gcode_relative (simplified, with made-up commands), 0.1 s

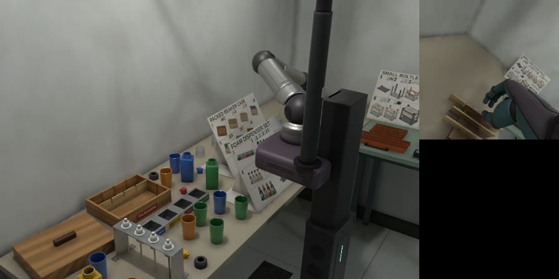R 367 -632 187, 1 -11 -99, 12 -99 11, 12, tips 15 33 124, 24 60 125, 6 60 125, -10 40 66, -22 39 60. Base. Camera -638 1313 1026, 59 -68 -43, -76 -65 0

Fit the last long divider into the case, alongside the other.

G91 G1 X-1.9 Y-8.6 Z-17.4
